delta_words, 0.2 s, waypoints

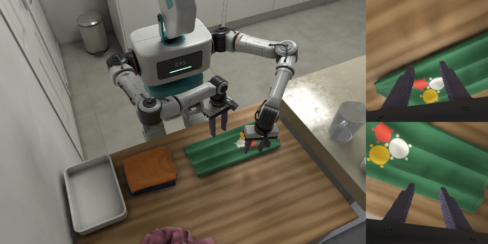R 141 1065 806, 6 99 -13, -82 -2 -58, 51. L 284 1065 701, -4 100 8, -100 -3 -10, 51. Base. Camera 1952, -2 78 63, 100 2 0

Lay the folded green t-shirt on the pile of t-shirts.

R right 1 down 1 away 2 cw 1 L left 2 down 1 ccw 1
